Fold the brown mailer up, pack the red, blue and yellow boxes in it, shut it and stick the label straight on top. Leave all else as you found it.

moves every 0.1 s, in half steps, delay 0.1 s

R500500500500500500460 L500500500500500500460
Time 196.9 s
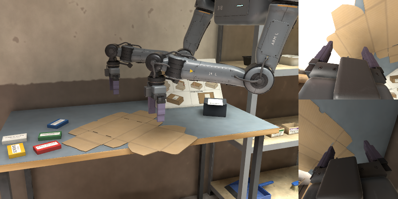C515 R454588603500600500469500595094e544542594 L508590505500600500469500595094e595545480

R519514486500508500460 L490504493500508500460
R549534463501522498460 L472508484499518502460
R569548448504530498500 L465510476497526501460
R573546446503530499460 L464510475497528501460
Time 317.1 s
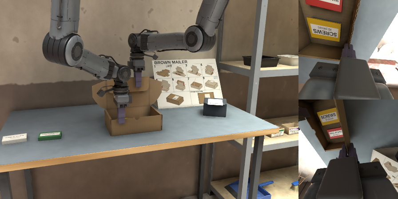C515 R487574574501600498469502595011e548514509 L471604528499600500531500405003e438518453

R499498504504500501540
R500502500502500501531
hold
hold
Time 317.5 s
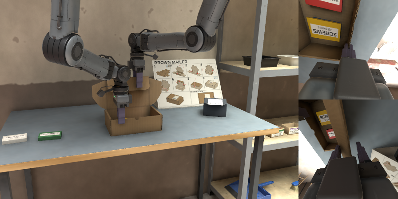C515 R487574575500600499469501595051e549514509 L471604528499600500530500405003e438518453

hold
hold
hold
hold
R517502507
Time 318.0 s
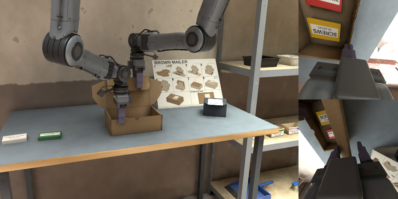C515 R487574575500600499469501595056e549514509 L471604528499600500530500405003e439518452

R545502516500502500500
R563502521500504500500
R565502522498504499500 L501500498500500500529
R565504522
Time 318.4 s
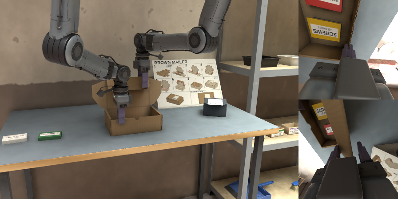C515 R495574578500600499471501596056e552515508 L471604528500600500530500405003e439518452

R565506522500502500484 L500500500498502499527
R565512518498504499500 L498478503
R565514515 L494444505
R555512515501502498500 L477432509500498500500
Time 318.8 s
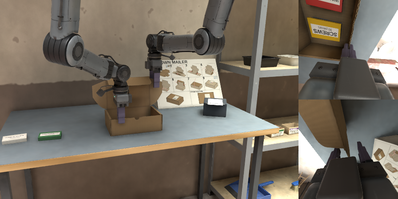C515 R510576582500600497473502596056e557516506 L471602528500600500530500405011e439518452

R542510509501502498500 L454442507
R524506504498502499500 L431452509
L416458510497498501500
L411460510
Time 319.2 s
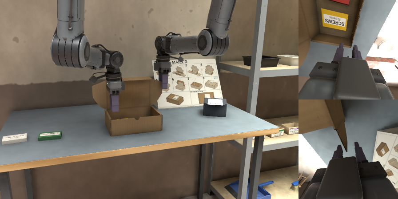C515 R519578584501600497475503597040e560517506 L462589530500600500530500405030e446519447

L410462509
L413464514498498499500
L423464525
L438466542499498502500
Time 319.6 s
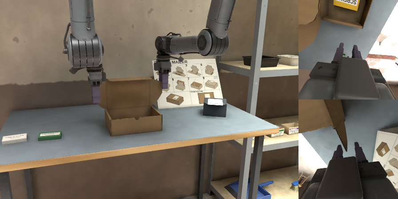C515 R519578584501600497475503597040e560517506 L442580532501600499532498405030e456519451

L449470557
L463472569
L476476578
L491484571497498501500
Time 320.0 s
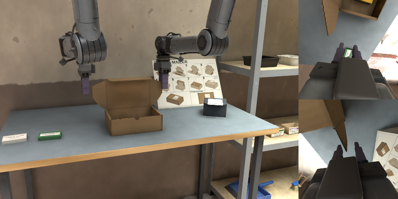C515 R519578585501600497475503597040e560517506 L430574544501600498533498405030e455518465

L503494555
L508500532
L504500512
hold
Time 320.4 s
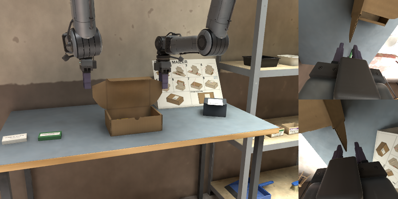C515 R519578585501600497475503597040e560517506 L430572556501600497533497406030e449515476

hold
R499504497502500501496 L511514502503502499496
R500508493503500502500 L521530505504506501500
R501510491504498501500 L524536504503506502500
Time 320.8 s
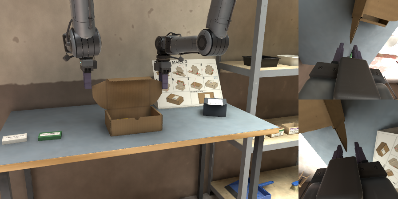C515 R519578584501600498475502597040e560517505 L431573557501600498533498406030e448515476

R502508494 L521534505502504501500
L514520505503502499500
R500502500500500500496 L506506502501502498496
hold
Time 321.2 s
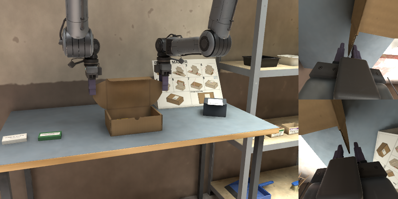C515 R519580583500600500474501597036e561517503 L435580558500600500530500404026e444515474

R500500500500500500496 L499498502500500500496
hold
R500500500500500500496 L500500500500500500496
hold
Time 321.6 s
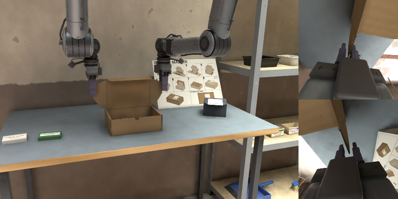C515 R519580583501600500474501596028e561517503 L435580558500600499529499404018e444515474

R500500500500500500496 L500500500500500500497
hold
R500500500500500500496 L500500500500500500497
hold
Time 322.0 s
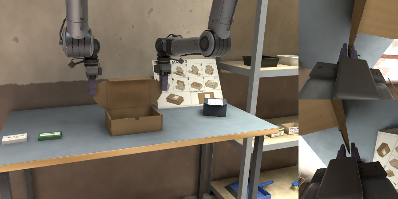C515 R519580583501600500474501596020e561517504 L435580558500600499529499404011e444515474

R500500500500500500496 L500500500500500500497
hold
R500500500500500500497
hold
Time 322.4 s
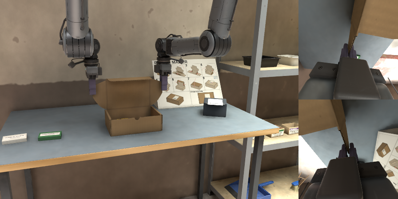C515 R519580583501600500474501596012e561517504 L435580558500600499529499404007e444515474

R500500500500500500497
hold
R501500498500502500500 L501500498502496501500
R502500494500512500500 L504500491502484501500
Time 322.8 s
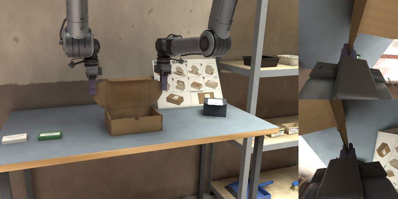C515 R519580583501600500474501596007e561517504 L435580558500600499529499404007e444515474

R502500487502524501500 L507500483500470500500
R503500481500532500500 L508500481500466500500
R503500478500536500500 L511500481500464500500
R499500477500536500500 L512500482500464500500
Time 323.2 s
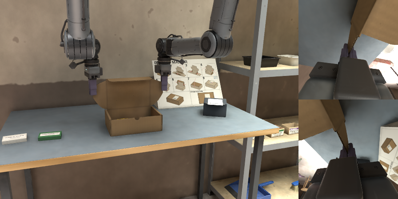C515 R520580580500600500490500599007e562518501 L436580555500600500546500411007e446516470

R496500478500536500500 L516500484500464500500
R493500478500536500500 L517500485500464500500
R491500477500534500500 L519500486500464500500
R489500478499534502500 L522500489500464500500
